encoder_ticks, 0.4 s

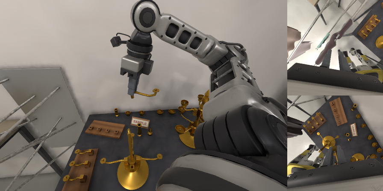R joints 122 79 -89 126 109 -102 30, 333 -300 370, 19 7 -98, 35 -94 0, 13. L joints 125 78 -93 125 109 -101 30, 335 298 370, 19 -7 -98, -34 -94 0, 24. Torso joints 465. Base. Head -51 33. Camera 97 -70 558, 53 -65 -54, -78 -63 0
3432,2946,1038,3479,3286,890,2386,13,3471,2939,992,3474,3287,898,2392,24,465,0,0,2048,1469,2421

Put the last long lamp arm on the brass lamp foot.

3432,2944,1038,3478,3286,889,2387,0,3470,2938,993,3472,3286,899,2391,24,465,-44,6,1894,1471,2421
